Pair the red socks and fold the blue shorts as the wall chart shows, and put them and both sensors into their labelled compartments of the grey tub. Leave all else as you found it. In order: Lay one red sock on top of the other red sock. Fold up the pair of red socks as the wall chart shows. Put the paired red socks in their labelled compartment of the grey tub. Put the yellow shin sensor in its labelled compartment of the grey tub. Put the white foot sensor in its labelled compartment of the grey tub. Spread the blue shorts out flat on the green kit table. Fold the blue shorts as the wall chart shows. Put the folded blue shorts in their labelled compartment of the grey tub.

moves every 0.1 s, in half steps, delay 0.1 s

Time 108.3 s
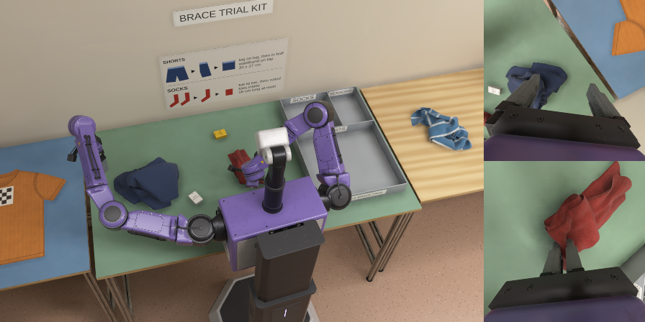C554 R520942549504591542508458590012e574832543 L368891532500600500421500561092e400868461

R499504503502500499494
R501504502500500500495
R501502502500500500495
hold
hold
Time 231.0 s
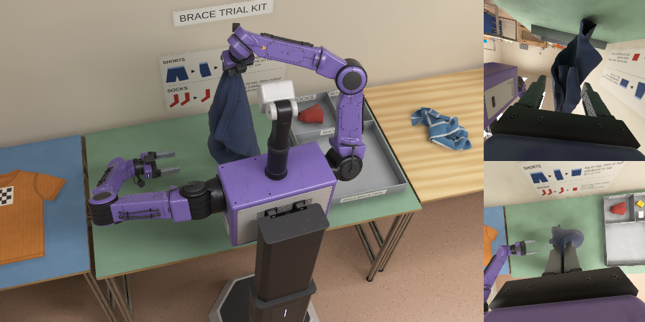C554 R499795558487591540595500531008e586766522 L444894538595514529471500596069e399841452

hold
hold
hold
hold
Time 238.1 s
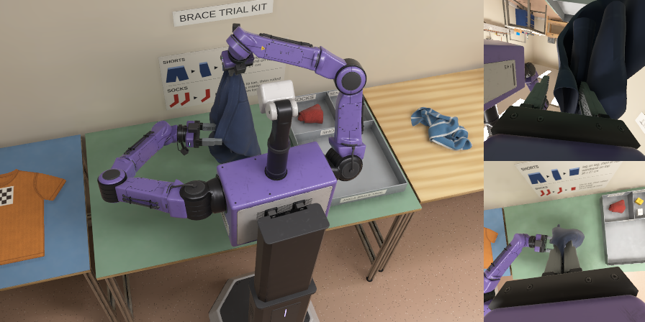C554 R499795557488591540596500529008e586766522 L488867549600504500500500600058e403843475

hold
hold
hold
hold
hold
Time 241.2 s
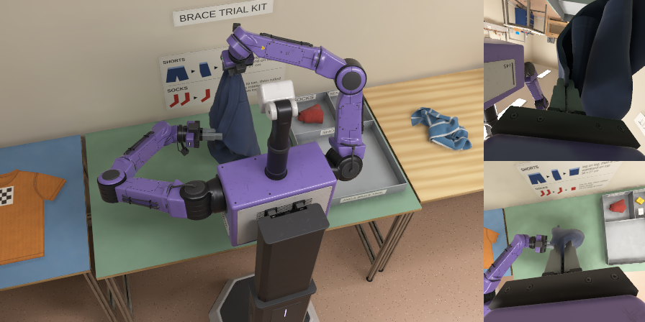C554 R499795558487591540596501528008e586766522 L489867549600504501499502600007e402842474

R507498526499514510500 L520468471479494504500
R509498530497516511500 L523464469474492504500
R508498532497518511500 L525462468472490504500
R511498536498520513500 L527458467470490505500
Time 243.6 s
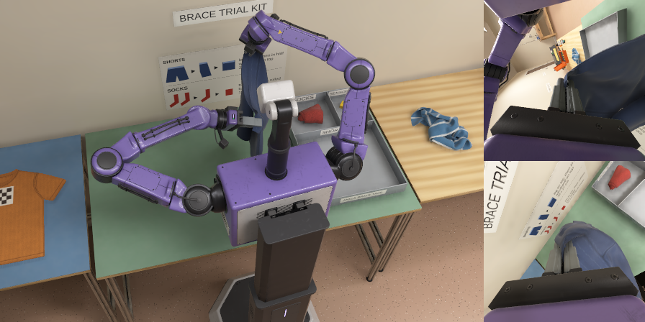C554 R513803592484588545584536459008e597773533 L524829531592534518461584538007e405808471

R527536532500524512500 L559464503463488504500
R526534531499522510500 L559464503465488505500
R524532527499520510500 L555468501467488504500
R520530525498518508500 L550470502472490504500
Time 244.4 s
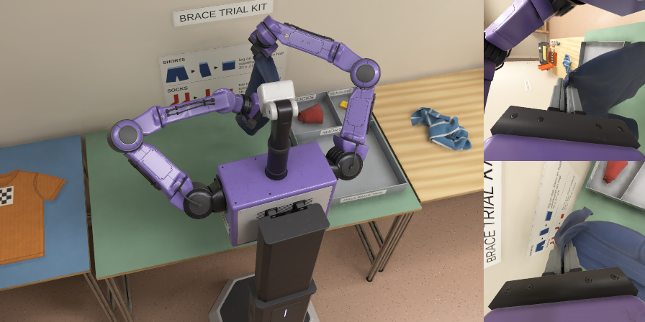C554 R521814602485587547567544441008e603778538 L541819532588545515454589500007e421786480

R507510507 L517490501
L509494499496498500500
hold
hold
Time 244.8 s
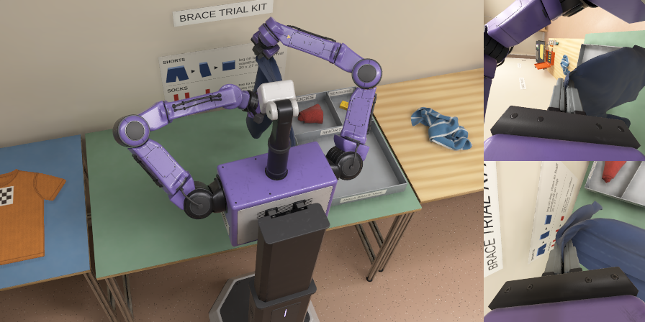C554 R523816603485587548564545438008e605779538 L545817532587547514453588493007e425782481

hold
hold
hold
hold
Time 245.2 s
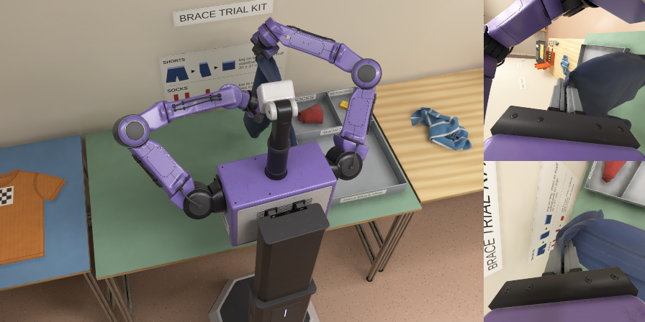C554 R522816603485587548564545438008e605779538 L545817532587547514453588493007e426782481

R500502500501496497500 L499500498
R498508501499490494500 L498502497
R498514501496484490500 L498506497
R497520502495478489500 L498508497
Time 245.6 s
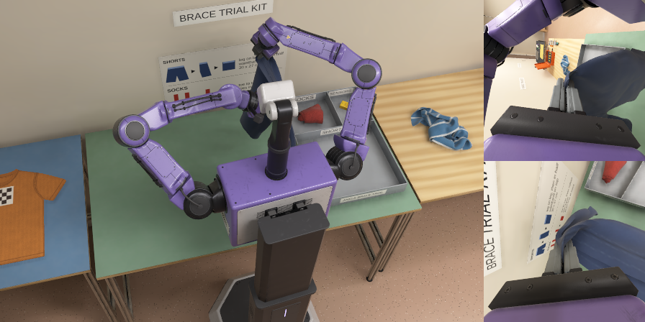C554 R523817603485587547566544439008e604779538 L545817532587547514453588493007e425782481

R497524502494474487500 L498510497
R497526502494470487500 L498510497499500498500
R498526501495466484500 L500510496
R498528501494464483500 L500512496
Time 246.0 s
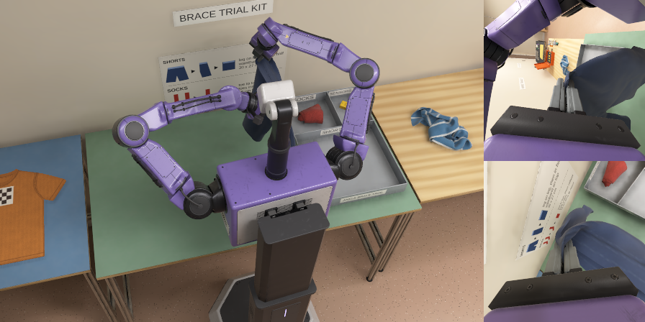C554 R522820603485590542576537447008e603780540 L544818532587547514453588493007e425782481

R497530502493462481500 L499512494
R497532502493462481500 L499514494
R497532502493462481500 L499512494
R497532502494462483500 L499512494
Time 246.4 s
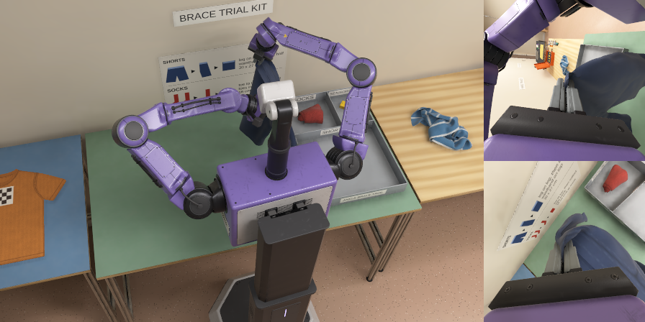C554 R522825604487593535589527462008e601782542 L544820531587547514454588492007e424783481

R498530501494464483500 L499512494
R499530503495466484500 L499512494
R499526503496470486500 L500512493
R499522506497474488500 L500510493
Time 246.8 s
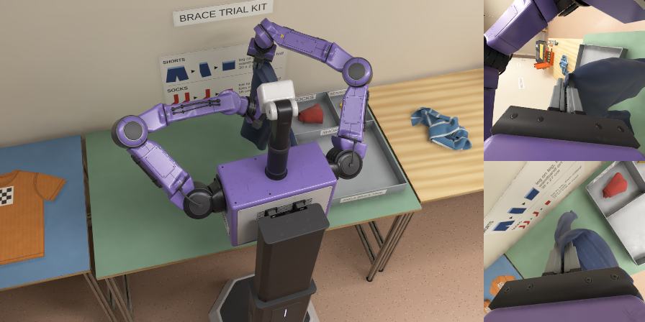C554 R521830603489595529597517480008e599784544 L544822531587547514454588492007e424784482

R499518506498478489500 L500508493
R500514504499482491500
hold
R500504504
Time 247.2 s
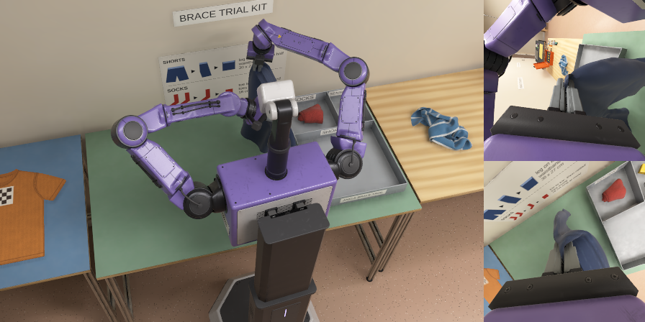C554 R521834604492597525599510493008e597785545 L543824531587547515454588492007e424784482

R500502504502498499500
hold
L501500494
hold
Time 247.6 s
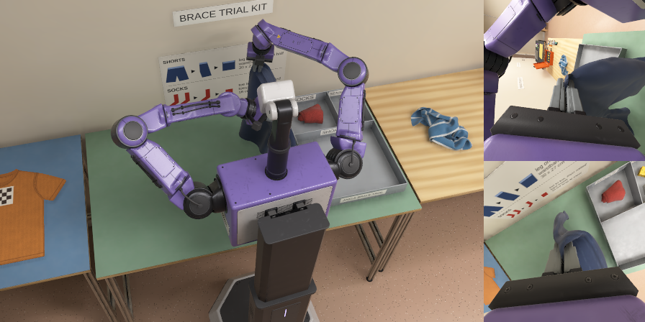C554 R521834603493597524600508495008e596785546 L543824531587547515454588492007e424784482

hold
R491502501 L492504491499504498500
R482506497506500501500 L483508487501506497500
R468514494 L469516484500506496500
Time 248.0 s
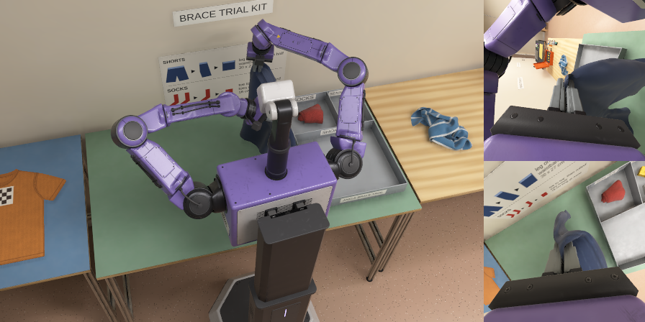C554 R521834603493597524600508495008e596785546 L543824531587547514454588492007e423784482

R457518491506502501500 L458520481501508494500
R450524488 L450526480500508493500
R448524488506502501500 L444530478500510493500
R447528486505502504500 L444534478500510493500
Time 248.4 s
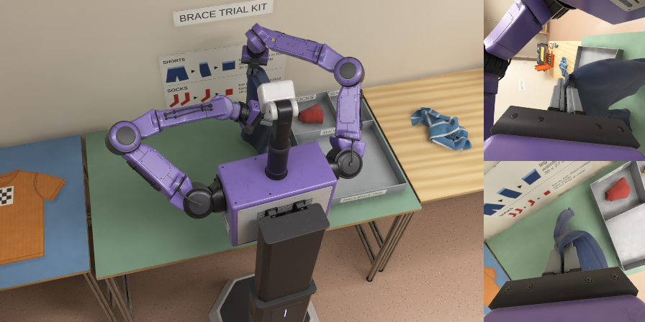C554 R515837602493597525599509495008e592785546 L537827529589544512456590494007e417791480

R447530486505504504500 L444536478500510493500
R448534485505504504500 L447538479501510494500
R448536485505504504500 L445540480501510494500
R446542484505504504500 L442546479500510496500
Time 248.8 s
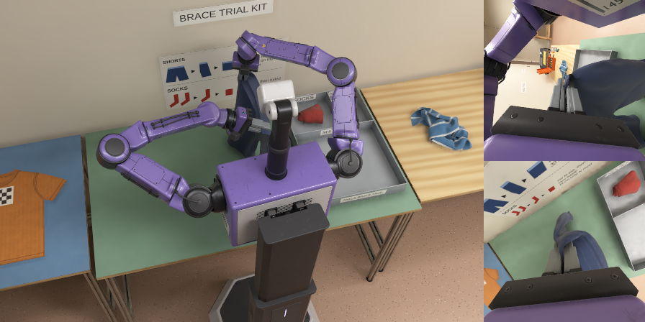C554 R507842599492596526599510493008e587787548 L528833527591540508460592496007e409801475

R443546484504504507500 L440552479499510494500
R440552483504504507500 L438558480499510494500
R438556484504506507500 L437560478500510493500
R438560484503506508500e455522507 L437562478500510493500
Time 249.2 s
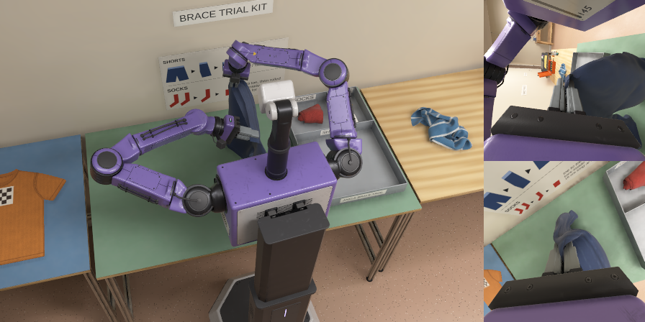C554 R498849596490595528599513491008e581790549 L519840524593537504463593498007e403811469

R440560483503506508500 L437564478500510493500
R443560484503506508500 L440562479499510494500
R446556484503504508500 L445560480500510496500
R452552487503504508500 L451556481500508496500
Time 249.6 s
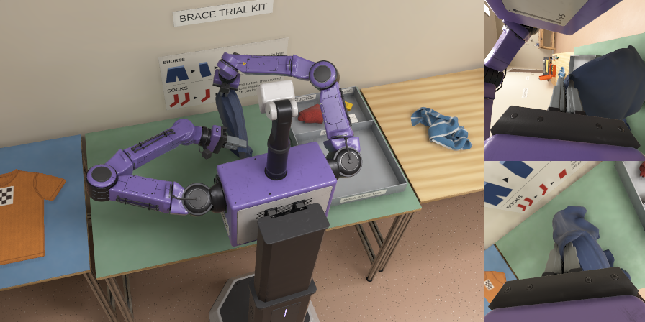C554 R488859594488595530598516488008e573793550 L508850521594533499467594500007e400820460

R458546489503504508500 L456550485501508497500
R466540491 L464542487499506498500
R471530492503504505500 L471534487499506498500
R482520494 L482522490
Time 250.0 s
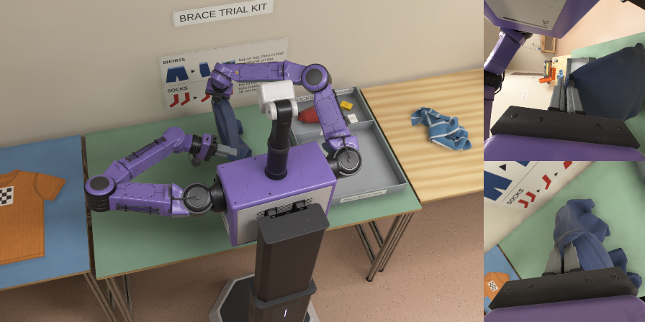C554 R481867591485594531597520486008e568798551 L501859519595531496469595502007e399825455

hold
hold
hold
hold
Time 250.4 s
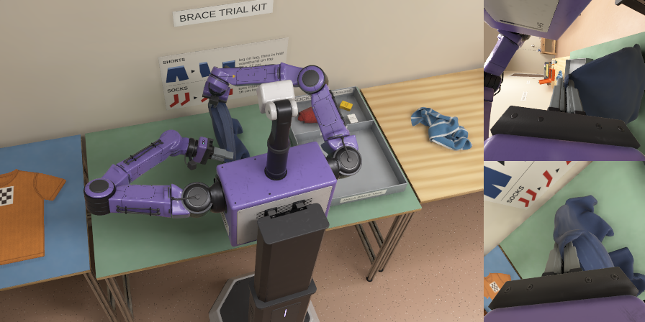C554 R478869591484594531596521484008e566799551 L498861518595531495469595502007e399826454

hold
hold
hold
hold
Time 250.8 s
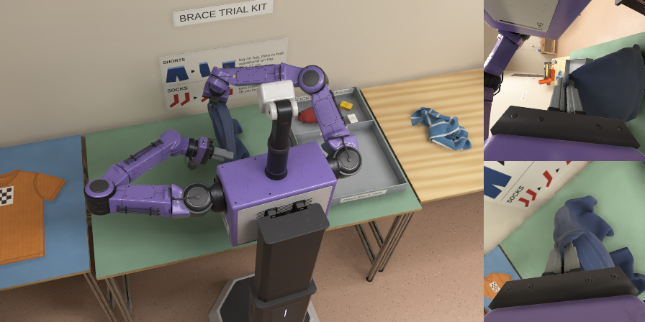C554 R478870591484594531596521484008e566799551 L498861518595531495469595502007e399826454

hold
hold
hold
hold
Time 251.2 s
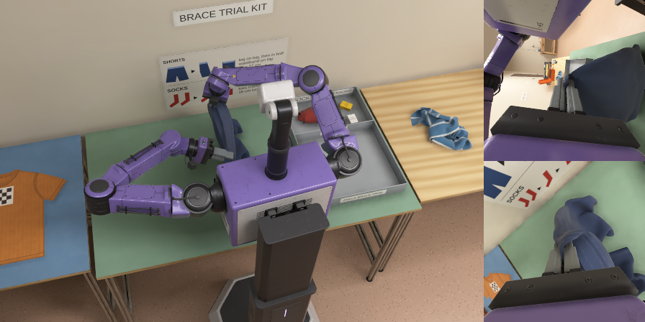C554 R479870591484594531596521484008e566799551 L498861518595531495469595502007e399826454

hold
hold
hold
hold
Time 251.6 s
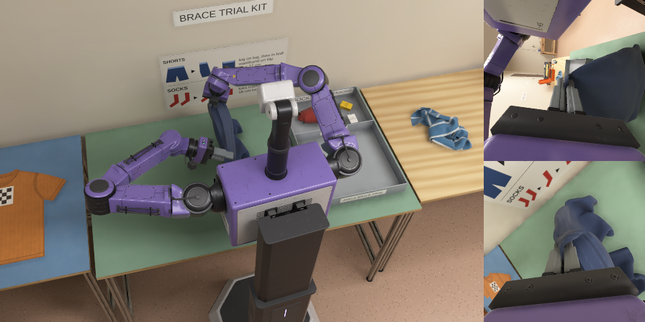C554 R478870591484594531596521484008e566799551 L498861518595531495469595502007e399826454

hold
hold
hold
hold
hold
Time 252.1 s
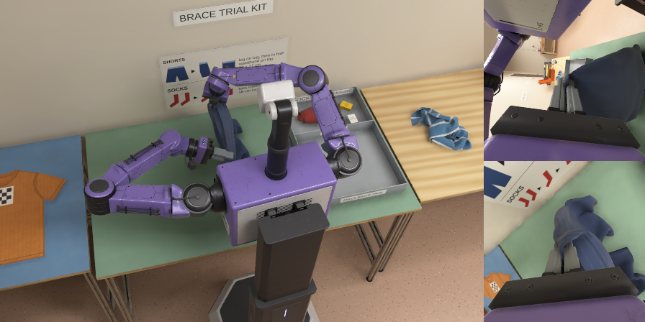C554 R478870591484594531596521484008e566799551 L498861518595531495469595502007e399826454

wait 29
L502500499
R504498502 B500500501
B500500503
R507498503 L503500501 B500500504
R507498503 L504500500500502500500 B500500506
R509498504500502500500 L504498500500504500500 B500500507
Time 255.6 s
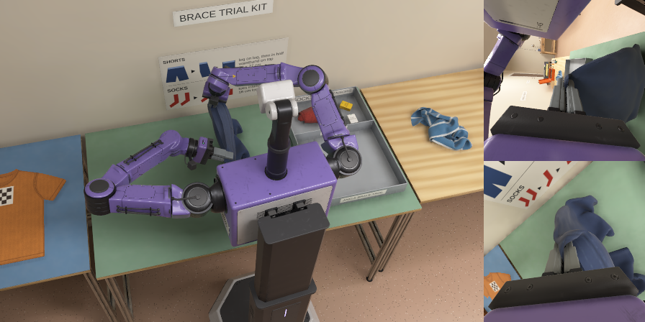C554 R478870590484594531597521485008e566799551 L498862518595531495469595502007e399826453

R511500507 L506498501 B500500509
R514500508500504500500 L507498503500504500500 B500500510
R518500510 L509500504499504498500e500502519 B500500511
R522498510502504499500 L511500503499506498500 B500500513
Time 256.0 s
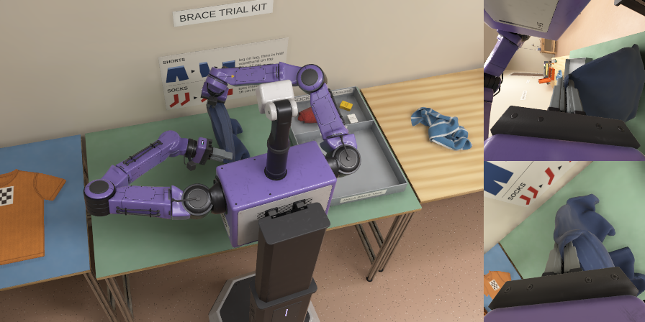C554 R476870590484594531597521486008e565799552 L497861517595531496469595501007e399826452

R525498510502504499500 L512500504499506498500 B500500514
R529500513502506499500 L512500504500506500500 B500500515
R530498514501506502500 L515500505500506500500 B500500516
R536498516501508502500 L517500508500508500500 B500500517
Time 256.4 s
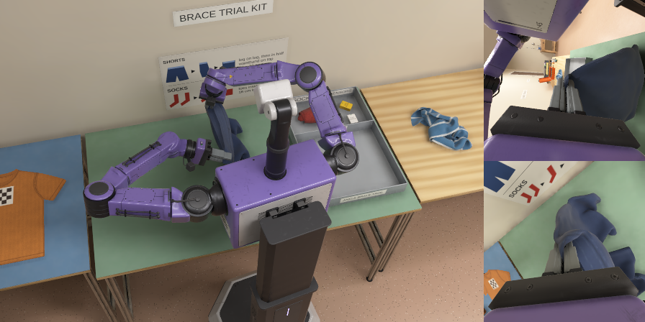C554 R475870589484594531597521488008e564798554 L496862517595531497469595501007e399825451

R537498517501508502500 L520498509500508500500 B500500518
R540498520500508500500 L520498509500510500500 B500500519
R542500519500508500500 L520498509500510500500 B500500520
R545498519502508499500 L520500509500510500500 B500500521
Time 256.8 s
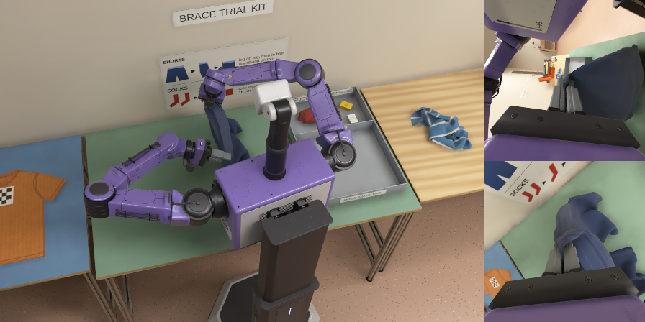C554 R474870589483594531597522488008e563797557 L496862517595531498469595501007e400824449

R546500521502510499500 L521500511499510498500 B500500522
R549498521502510499500 L524500511499510498500 B500500523
R550498523500512500500 L525498513499512498500 B500500524
R553498524500512500500 L525500513500512500500 B500500524
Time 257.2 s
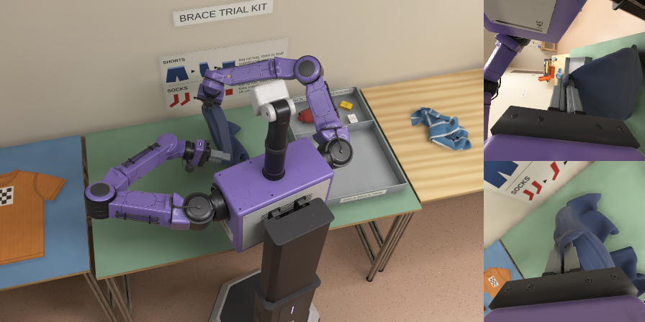C554 R472870588483594531597522489008e562796560 L495862516595531499469595500007e400823448

R556500526500512500500 L527500514500512500500 B500500525
R559500527502512499500 L527500514500512500500 B500500525
R559498527502512499500 L528498515500512500500 B500500526
R559498527502512499500 L528498515500514500500 B500500526
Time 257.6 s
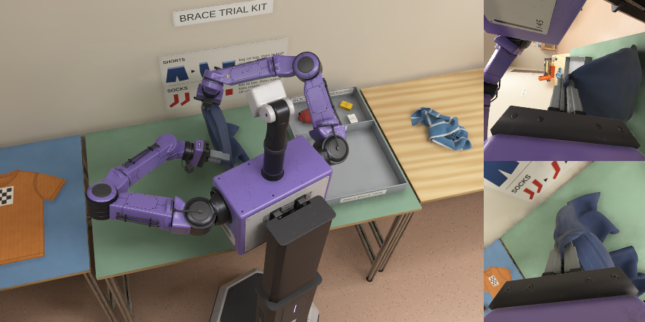C554 R472870588482594530597522490008e562795563 L495862516595531499469595500007e402822446

R560498529500512500500 L528498515500514500500 B500500527
R563498529500512500500 L528500515500514500500 B500500527
R563498529500514500500 L528500515500514500500 B500500527
R565500528502514499500 L531500516500514500500 B500500526
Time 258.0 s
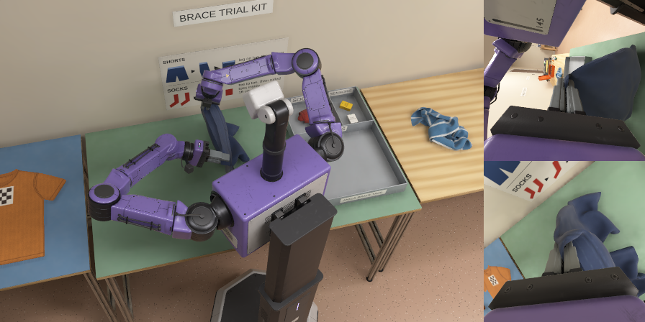C554 R471869587482594530597522490008e561794566 L495862516595531500469595500007e404821445

R565500528502514499500 L531498516499514498500 B500500526
R563498529502514499500 L531500516499514498500 B500500526
R563498529500514500500 L531500516500514500500 B500500527
R563498529500512500500e551496499 L531500516502514499500 B500500527
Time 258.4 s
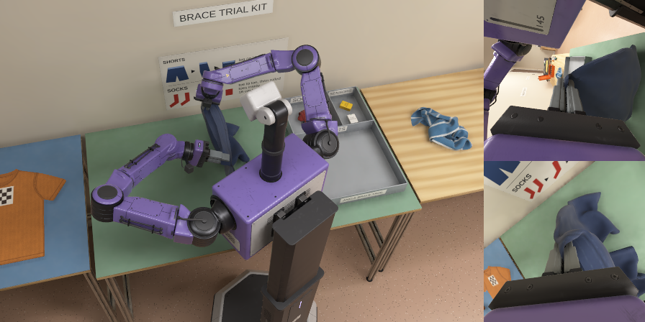C554 R471870587482594531597521490008e561793569 L495862516595531500469595500007e406821444

R563500529500512500500 L528498515502514499500 B500500526
R563500529500512500500 L528498515500514500500 B500500525
R563498529502514499500 L528498515500514500500 B500500525
R562498527502514499500 L531498516500514500500 B500500524
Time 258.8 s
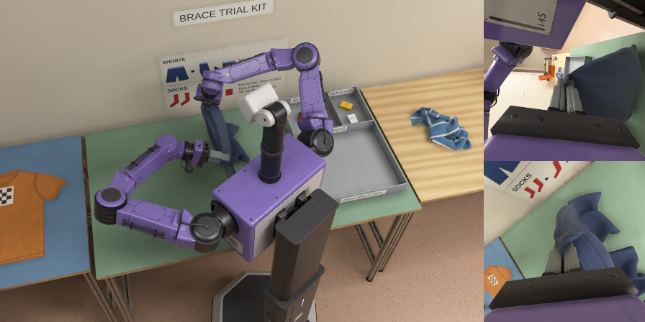C554 R471870587482594530597522491008e561793572 L495862516595531500469595500007e409821442

R562498527502514499500 L530500514499514498500 B500500524
R559500527500512500500 L528500515499512498500 B500500523
R556500526500512500500 L527500514499512498500 B500500523
R555500524500512500500 L527500514500512500500 B500500521
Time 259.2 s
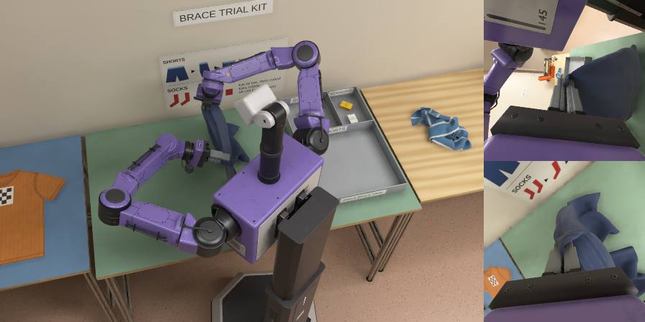C554 R472869588482594531597522490008e561793574 L495862516595531499469595500007e412821441

R555498524502512499500 L525498513500512500500 B500500520
R555498524502512499500 L525498513500512500500 B500500519
R551498522502510499500 L525498513500512500500 B500500519
R547500523502510499500 L524500511500512500500 B500500518
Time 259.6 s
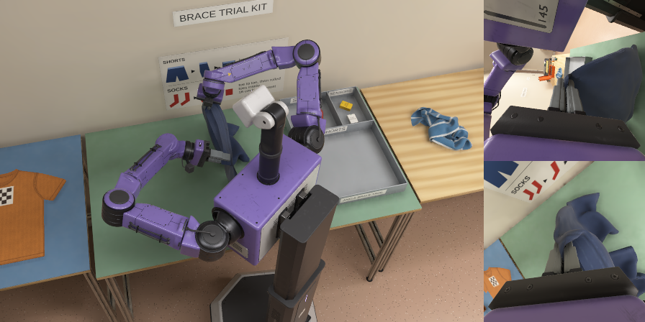C554 R473869588483594531597522489008e562794576 L495861516595531499469595500007e415822441

R545500519500510500500 L521500511500510500500 B500500516
R543500520500510500500 L521500511500510500500 B500500515
R542498519500508500500 L520500509500510500500 B500500514
R539500518502508499500 L520500509 B500500513
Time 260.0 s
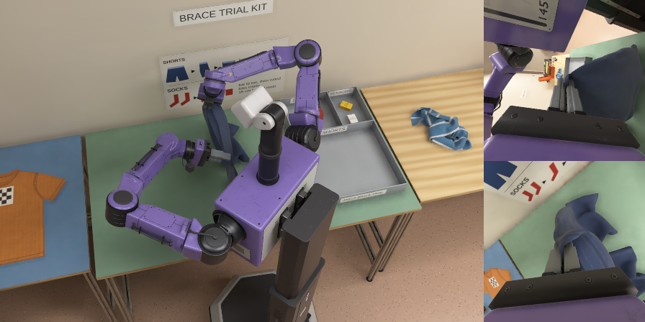C554 R473869589483594531597522488008e564796578 L496862516595531498469595501007e418822441

R536498516502508499500 L519500507499508498500 B500500511
R533500515 L516498507499508498500 B500500510
R529498513500506500500 L515500505499508498500 B500500509
R526500512500506500500 L513500506500506500500 B500500507
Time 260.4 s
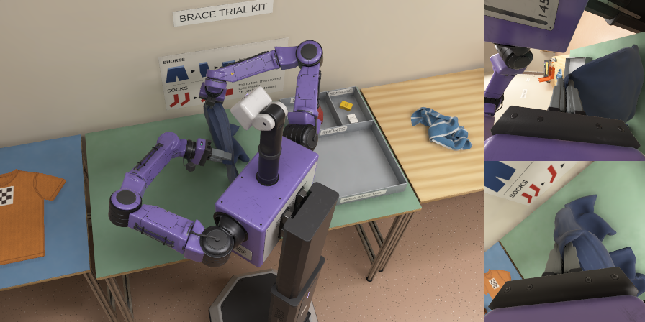C554 R475869589483594531597521487008e565797579 L497862517595531497469595501007e420822441

R522498510 L512500504500506500500 B500500506
R520500509502504499500 L511498503 B500500504
R516498507 L508498502500504500500 B500500503
R513500506502502499500 L508498502500504500500
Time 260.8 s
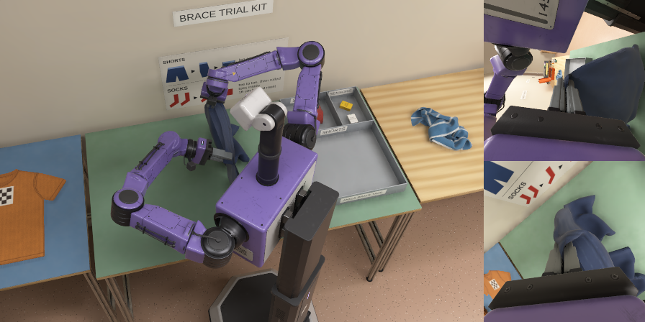C554 R476869590484594531597521486008e567799580 L497862517595531496469595501007e421823442

R512500504
R510500505501502502500
R508498505 L504500500
hold
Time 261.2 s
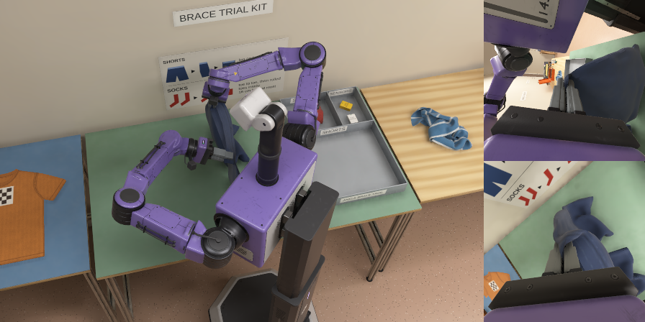C554 R478870591484594531597521486008e568800580 L498862518595531495469595502007e422823443

hold
R500500500502500499500
hold
hold
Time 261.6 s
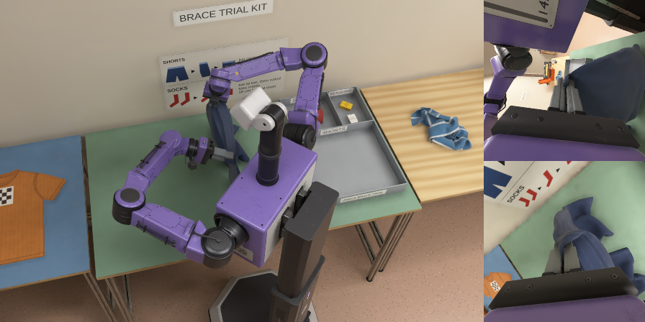C554 R479869591484594531596522485008e569800580 L498862518595531495469595502007e422823443

hold
R499498498 L499500498500500500500
R493498497 L493498497
R484496493501500502500 L484498493501498502500
R473496491 L473496491499496503500
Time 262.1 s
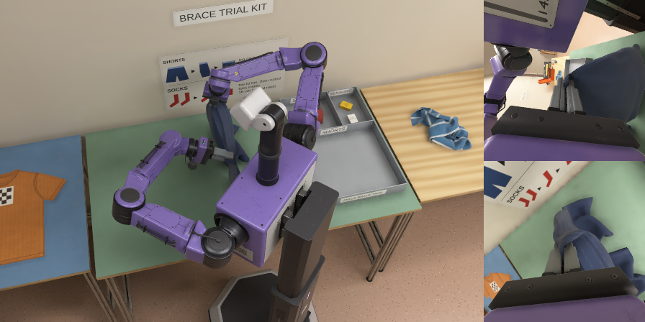C554 R478869591484594532596521485008e569800580 L498862518595531495469595502007e422823443

R464494487499502503500 L464498487500494504500
R457494484499502503500 L458496486499494506500
R453494482 L453496485499494506500
R449494482500502504500 L449496482500492507500
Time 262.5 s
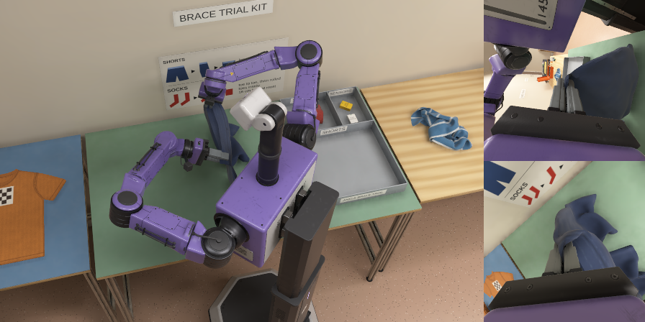C554 R473869589484594531596522484008e564798580 L493861516594533498467594501007e420821439

R445494480499502506500 L446496482500492507500
R441494480 L442496479500492507500
R440494479499502506500 L441494480500492507500
R439494477499502506500 L438494480500490507500
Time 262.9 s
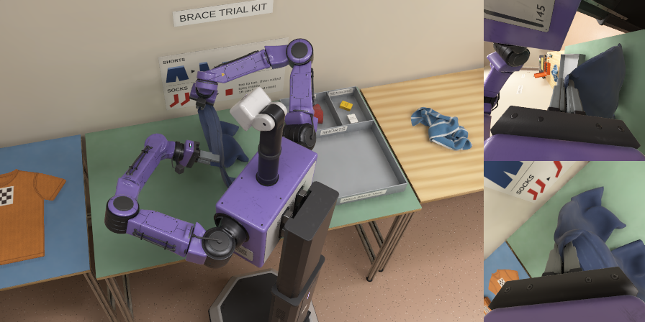C554 R465868586482593531595524482008e555795579 L485861514593537502463593499007e418818433

R440494479499502506500 L438494480500490507500
R441492478499502506500 L441494480498490508500
R442492479 L443496481498492508500
R445492480500502504500 L444496483500492507500
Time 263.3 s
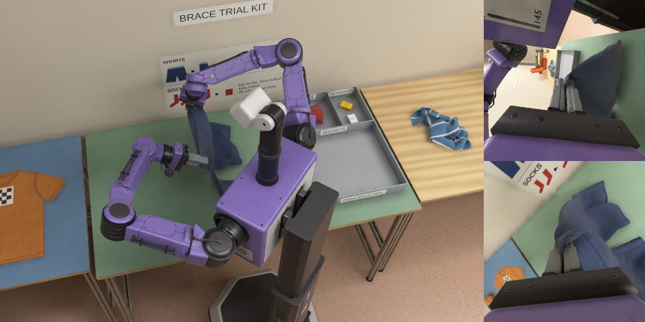C554 R455867583480593530595526481008e546794578 L474860511591541507459591496007e417816426

R449494482500502504500 L448496485500492507500
R454494484 L454496486500492507500
R461494487498502504500 L459496488
R468496490 L468496490500496504500
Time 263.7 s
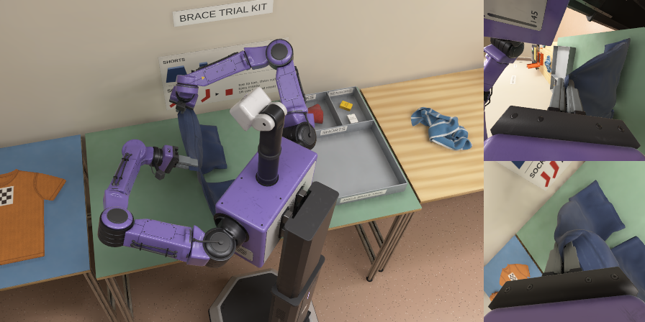C554 R446866580479593531594528480008e538793576 L466859508589545512456589494007e417814420

R476496491 L476498491499496503500
R485498495501500502500 L485498495
hold
hold
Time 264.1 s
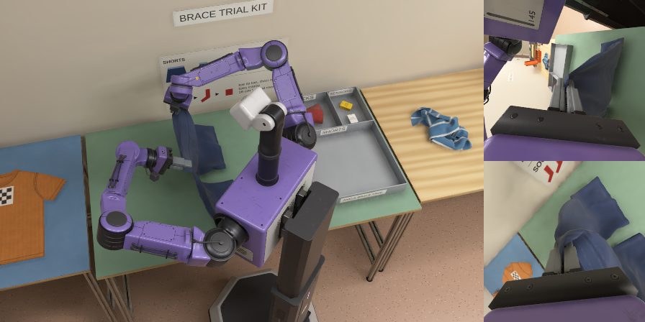C554 R442866578478593530593529479008e534793575 L461859507587547514454588493007e417813418

hold
hold
hold
hold
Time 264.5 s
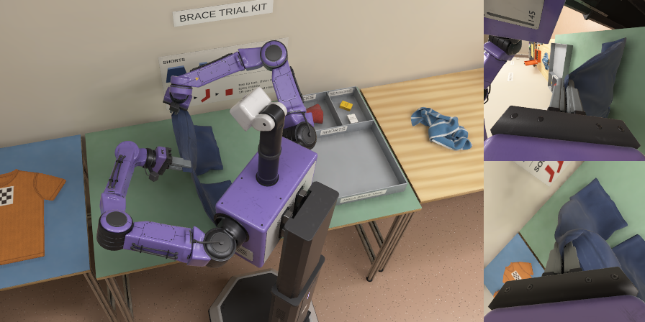C554 R441866578477593530593530479008e534793575 L461859507587547514454588493007e417813418

hold
Le499506498
R500498500
Re502506496 Le500510496
Re504510495 L499498498e501512494
Re506516494 Le501516494
